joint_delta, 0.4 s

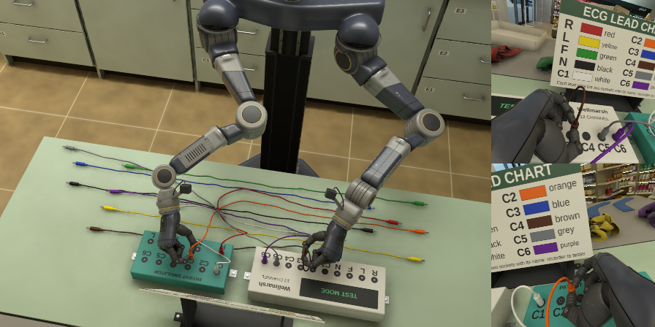R joints -27 73 93 66 -16 -63 -26, 707 -159 88, 27 67 -69, 94 -34 3, 1, tips 18 35 107, 19 57 108, 7 45 62, -10 44 55, -22 42 50. L joints 49 70 -92 78 69 -25 62, 657 143 100, 21 -72 -66, -97 -26 -2, 1, tips 18 -35 106, 21 -57 108, 7 -46 62, -10 -43 55, -22 -42 51. Torso joints 582. Base. Camera 1362 103 1427, -60 -10 -80, -18 98 1

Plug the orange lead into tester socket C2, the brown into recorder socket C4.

R500500500500500500500499t501509495i501492495m500500500r500499500l500500500 L500500500500499500501499t501491495i500509494m500500500r500500500l500500500 B500500500
